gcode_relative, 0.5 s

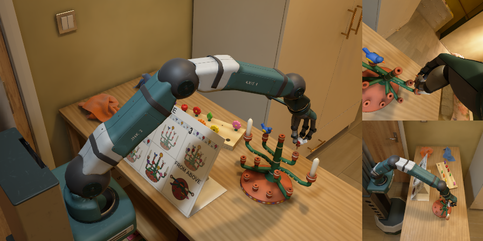R 701 -207 238, -15 -8 -98, 98 -16 -14, 15, tips 15 32 124, 21 61 126, 4 63 125. Base. Camera -211 -673 1015, 52 60 -60, 76 -65 1

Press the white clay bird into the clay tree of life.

G91 G1 X-0.3 Y-0.9 Z-5.1 A0.0 B0.0 C0.0 S0.7
M100 (thumb) -1.1 -0.3 0.0
